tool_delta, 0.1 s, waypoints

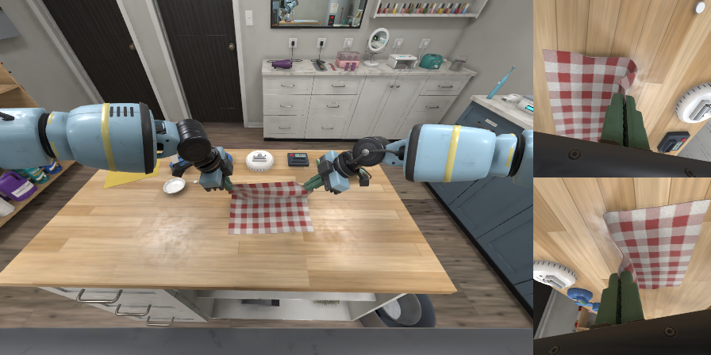R 134 438 401, -57 80 19, 0 23 -97, 2. L -119 429 393, 21 95 23, 1 -24 97, 2. Base. Head 0 45. Camera 1394, 0 71 71, 100 0 0

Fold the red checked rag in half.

R507523505514501490499 L501475506484500503498 B500500500 E498500
